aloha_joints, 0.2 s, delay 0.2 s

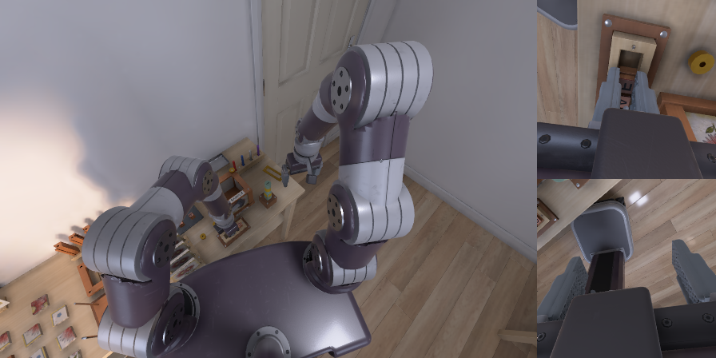R joints 7 11 14 127 0 28 -7, 346 -226 300, 0 0 -100, 0 -100 0, 94. L joints -27 37 62 77 -2 4 144, 328 55 39, 0 0 -100, 90 43 0, 16. Torso joints 840. Base. Camera 9 -20 902, 51 -15 -85, -28 -96 0
[-0.466, 0.646, 1.088, 1.346, -0.041, 0.061, 2.518, 0.17, 0.130, 0.198, 0.250, 2.210, 0.000, 0.485, -0.130, 1.00, 0.840, 0.000, 0.000, 0.000]

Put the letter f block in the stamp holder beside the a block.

[-0.469, 0.649, 1.088, 1.343, -0.031, 0.062, 2.510, 0.30, 0.130, 0.198, 0.249, 2.210, 0.000, 0.485, -0.130, 1.00, 0.840, 0.000, 0.000, 0.000]
